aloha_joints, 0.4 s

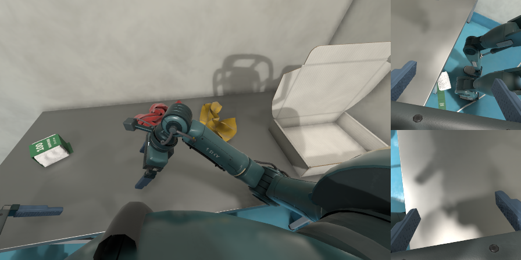R joints 30 11 -40 114 -133 95 -18, 393 40 901, 11 56 -82, 98 -20 0, 110. L joints 44 101 -69 136 -56 46 -75, 259 233 928, 2 -70 -72, -100 -4 1, 110. Torso joints 386. Base. Camera 105 -27 1315, 65 -23 -72, -33 -94 0
[0.771, 1.757, -1.201, 2.373, -0.971, 0.801, -1.314, 1.00, 0.528, 0.186, -0.702, 1.990, -2.318, 1.650, -0.322, 1.00, 0.386, 0.000, 0.000, 0.000]

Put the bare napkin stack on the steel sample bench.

[0.840, 1.785, -1.282, 2.383, -0.954, 0.843, -1.386, 1.00, 0.528, 0.186, -0.703, 1.990, -2.319, 1.649, -0.322, 1.00, 0.387, 0.000, 0.000, 0.000]
